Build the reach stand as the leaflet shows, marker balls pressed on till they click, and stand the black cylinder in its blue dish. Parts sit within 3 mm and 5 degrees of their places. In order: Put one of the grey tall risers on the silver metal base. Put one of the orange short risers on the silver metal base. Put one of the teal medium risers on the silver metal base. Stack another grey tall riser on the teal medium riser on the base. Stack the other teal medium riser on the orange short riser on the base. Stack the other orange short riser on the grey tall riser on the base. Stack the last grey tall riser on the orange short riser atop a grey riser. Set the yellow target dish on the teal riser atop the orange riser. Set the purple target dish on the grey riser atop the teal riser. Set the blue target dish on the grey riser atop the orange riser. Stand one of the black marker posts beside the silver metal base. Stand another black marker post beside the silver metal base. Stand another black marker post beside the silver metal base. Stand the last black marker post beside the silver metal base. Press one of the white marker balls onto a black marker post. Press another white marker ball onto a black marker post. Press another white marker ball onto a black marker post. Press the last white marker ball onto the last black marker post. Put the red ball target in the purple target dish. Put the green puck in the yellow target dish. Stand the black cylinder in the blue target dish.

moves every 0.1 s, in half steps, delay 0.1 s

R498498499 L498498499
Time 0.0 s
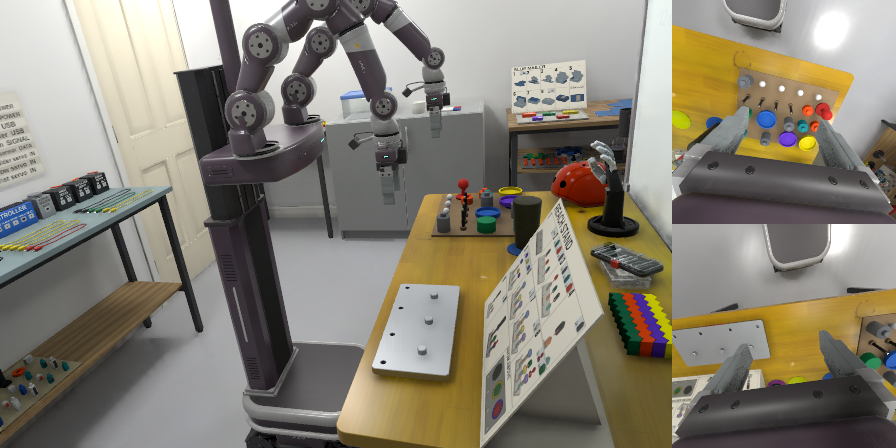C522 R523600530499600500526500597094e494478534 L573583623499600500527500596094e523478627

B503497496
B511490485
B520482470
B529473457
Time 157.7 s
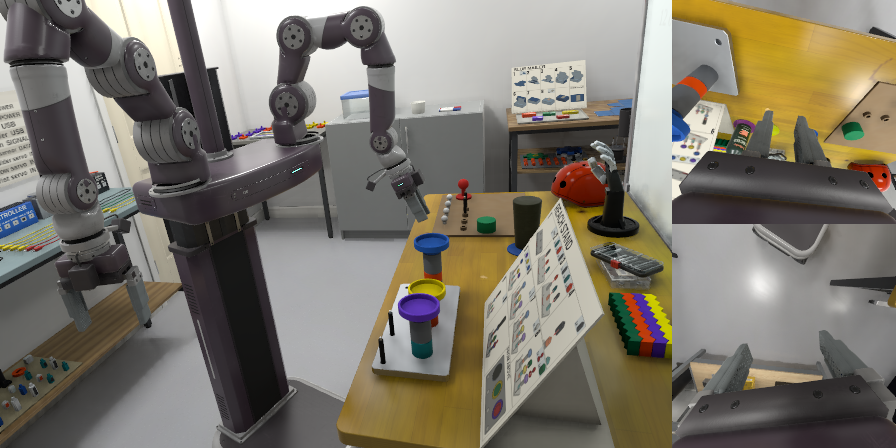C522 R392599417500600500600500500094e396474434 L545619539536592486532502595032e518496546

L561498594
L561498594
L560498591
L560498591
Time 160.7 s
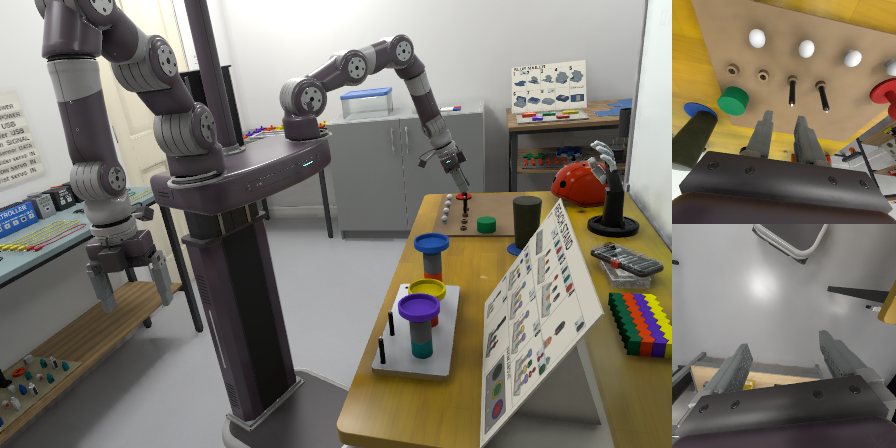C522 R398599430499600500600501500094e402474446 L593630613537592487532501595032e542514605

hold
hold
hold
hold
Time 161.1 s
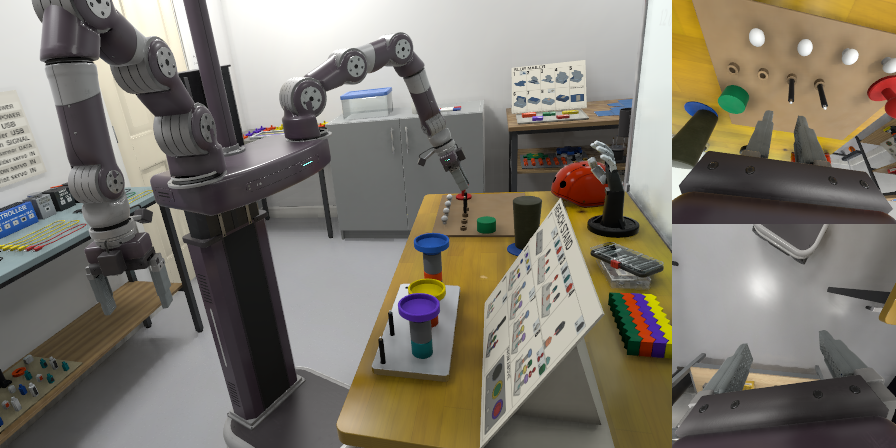C522 R397600428500600501600500500094e402474446 L592628612537592488532500595032e543514605

hold
hold
hold
hold
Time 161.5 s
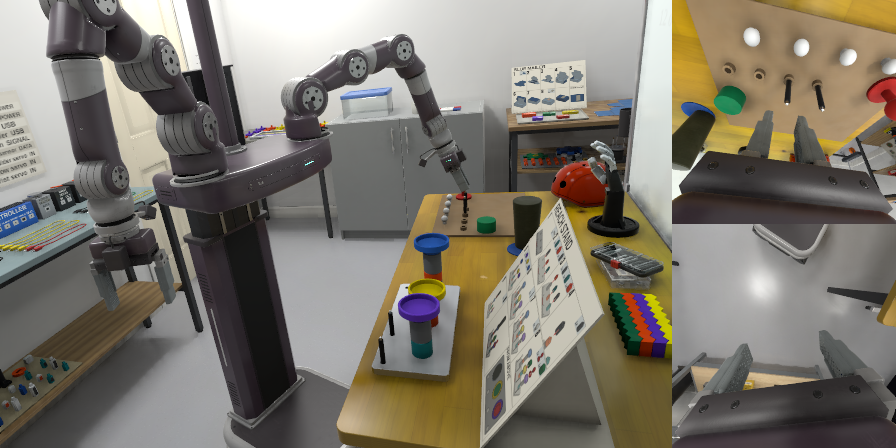C522 R398599430500600500600500500094e402474447 L593630613537592487532500595032e543514606

L499520502
L501542504
L501552504
L501550502
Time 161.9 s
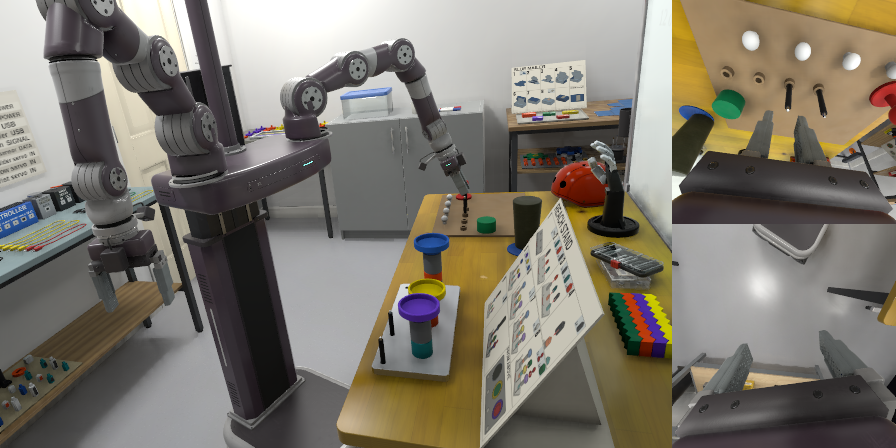C522 R398599430500600500600500500094e402474447 L592634613537592487532500595032e543518606

L500540500
L498526499
L498512499
hold
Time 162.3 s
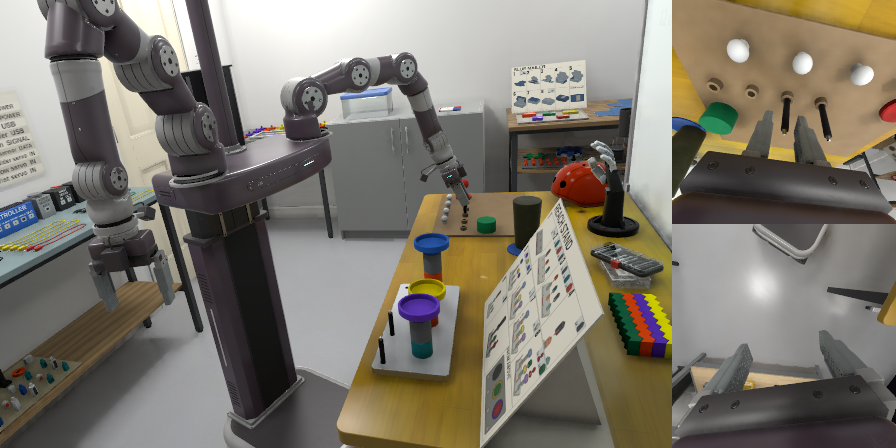C522 R398599430500600500600500500094e402474447 L593643613537592487532500595032e544527607

hold
hold
L500498500500500500468
hold
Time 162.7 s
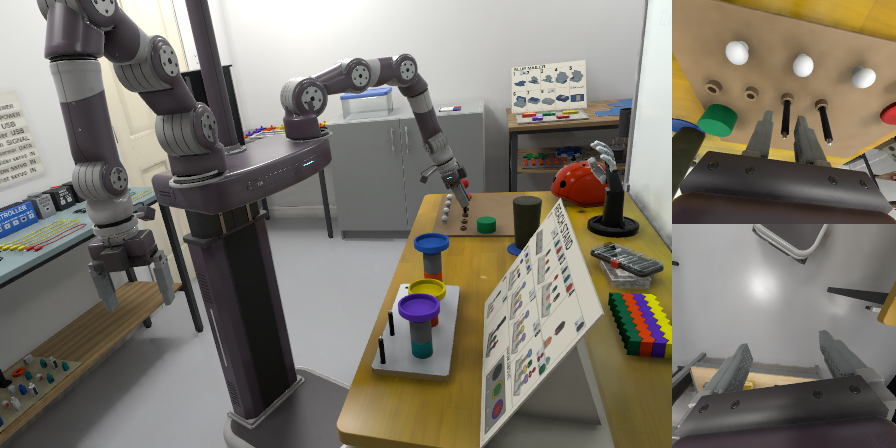C522 R398599430500600500600500500094e402474447 L593644613537592487532500595032e544528607

hold
hold
L498486499
L496466499
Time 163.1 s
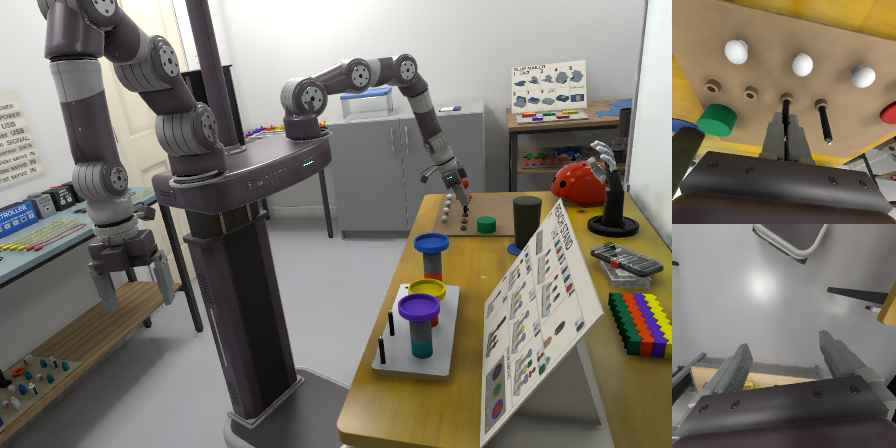C522 R398599430500600500600500500094e402474447 L593644613537592487532500595009e544528607

L486458477
L468466443
L454480419
L446492408
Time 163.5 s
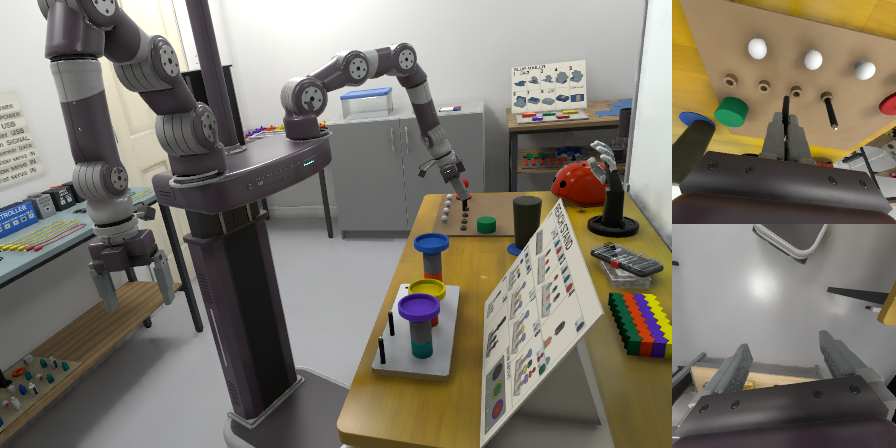C522 R398599430500600500600500500094e402474447 L590637608537592488532500595009e544519603

L445496406
L445498406
L445498406
L445498406
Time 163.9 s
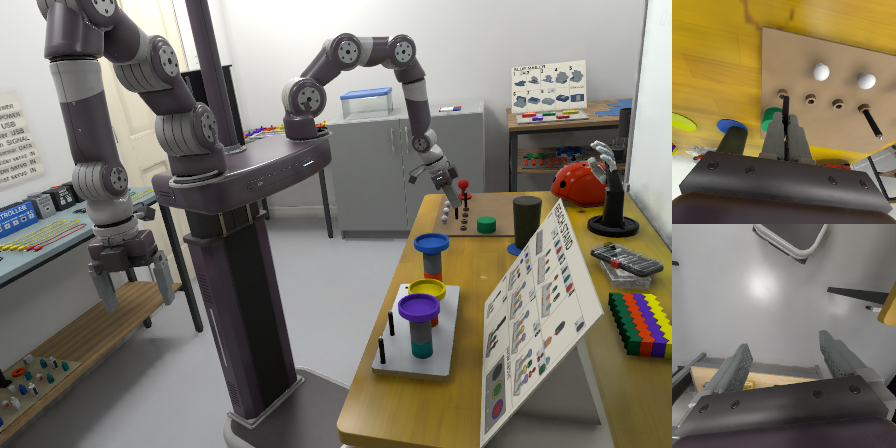C522 R398599430500600500600500500094e402474447 L578635587537592488532500595009e541514590

L445498406
L445498406
L447498407
L447498407
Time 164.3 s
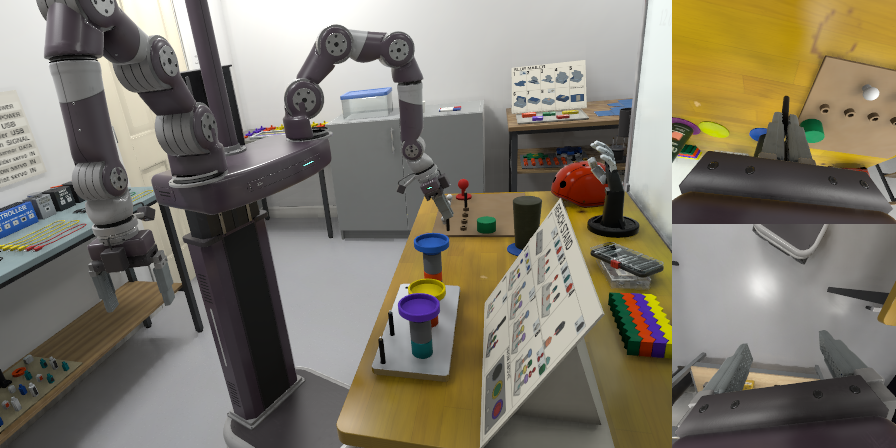C522 R398599430500600500600500500094e402474447 L566635567537592488532499595009e538512573

L447498407
L447498405
L447498405
L445498406
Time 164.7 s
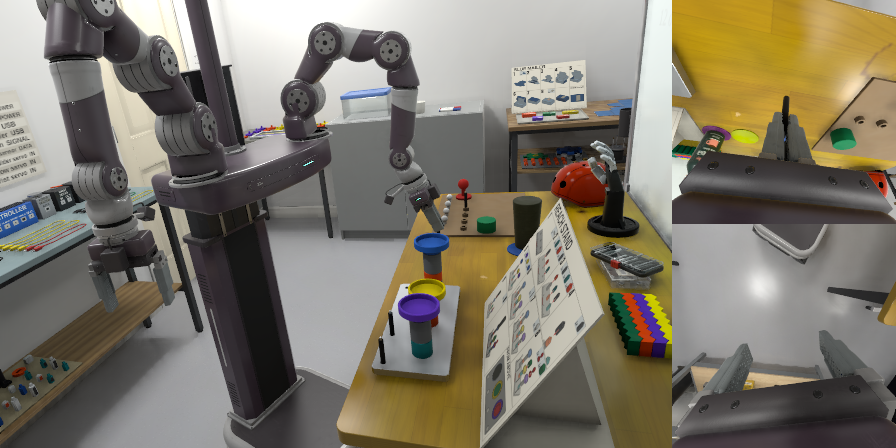C522 R398599430500600500600500500094e402474447 L555634546537592489532499595009e534511553

L446496404
L447496405
L447496407
L447498405
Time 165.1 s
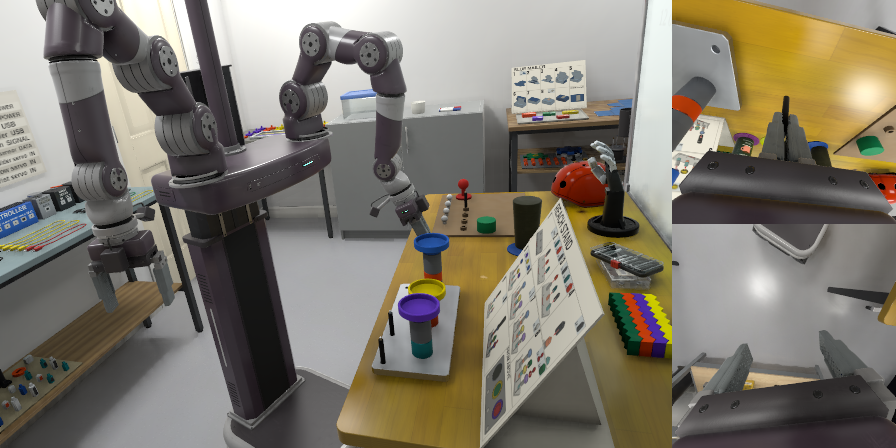C522 R398599429500600500600500500094e402474447 L543634526537592489531499595009e522511531

L446498404
L445496406
L447496407
L447498407
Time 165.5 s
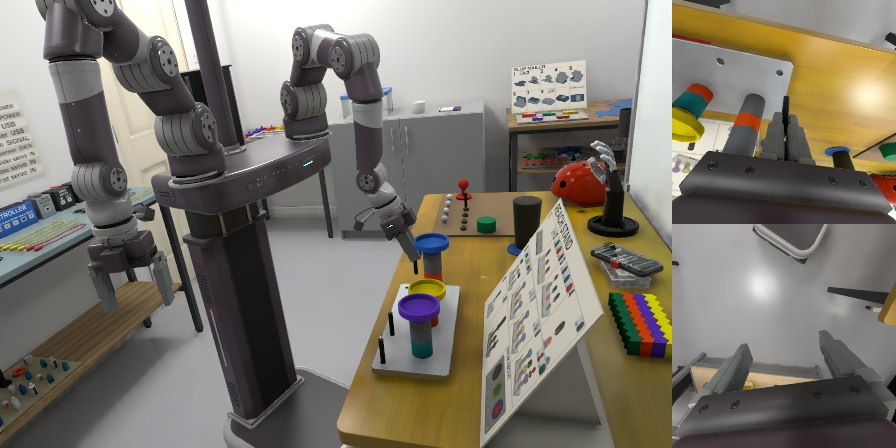C522 R398600429500600500600500500094e402474447 L531633505538592489532498595009e507511515

L451502414
L460510429
L472516451
L487518473
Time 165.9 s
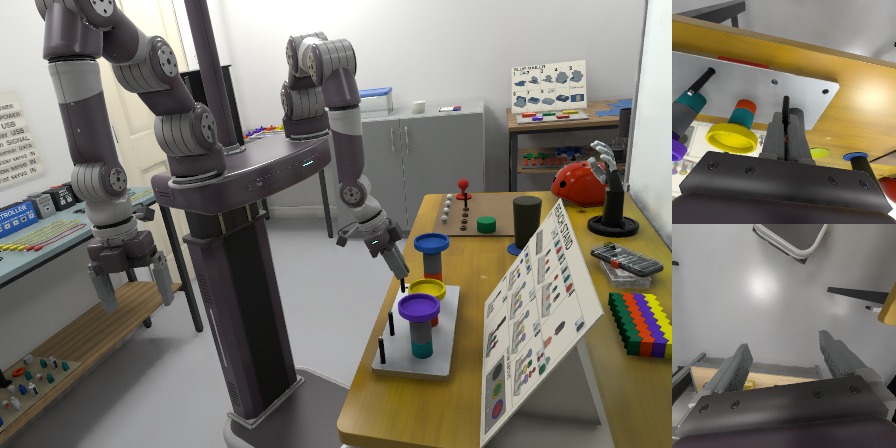C522 R398600429500600500600500500094e402474447 L521634487538592489532498595009e496512504

L494514490
hold
hold
hold
